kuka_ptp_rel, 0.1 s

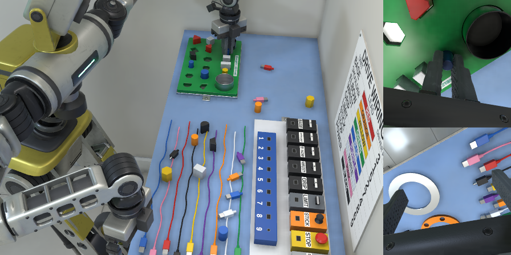R joints 103 72 -93 115 -83 97 -136, 380 -315 982, 0 0 -100, 0 100 0, 110. L joints 67 99 -76 99 92 -80 -39, 310 539 888, 0 0 -100, 63 78 0, 13. Torso joints 377. Base. Camera 680 -759 1800, -26 68 -69, 93 36 0

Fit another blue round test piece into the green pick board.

L: PTP_REL {A1 -0.04, A2 -0.02, A3 -0.05, A4 -0.04, A5 0.00, A6 0.08, A7 -0.03}
L: GRIP(0.0)
